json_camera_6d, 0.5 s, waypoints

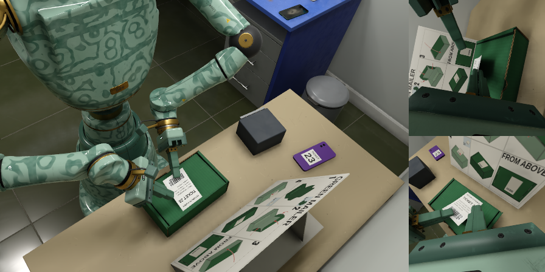R -94 153 900, 64 43 63, 2 81 -58, 0. L -80 107 974, 19 97 -15, -38 21 90, 0. Base. Camera 1761, 8 -58 -81
{"right": {"position": [-0.094, 0.153, 0.900], "rotation": [0.765, -0.385, -0.517, 0.018, 0.814, -0.580], "gripper": 0.000}, "left": {"position": [-0.080, 0.107, 0.974], "rotation": [-0.907, 0.112, -0.406, -0.377, 0.212, 0.902], "gripper": 0.000}, "base": [0.000, 0.000, 0.000]}

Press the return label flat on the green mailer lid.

{"right": {"position": [-0.051, 0.164, 0.956], "rotation": [0.764, -0.388, -0.515, 0.023, 0.814, -0.580], "gripper": 0.000}, "left": {"position": [-0.086, 0.115, 0.992], "rotation": [-0.886, 0.106, -0.452, -0.443, 0.099, 0.891], "gripper": 0.000}, "base": [0.000, 0.000, 0.000]}
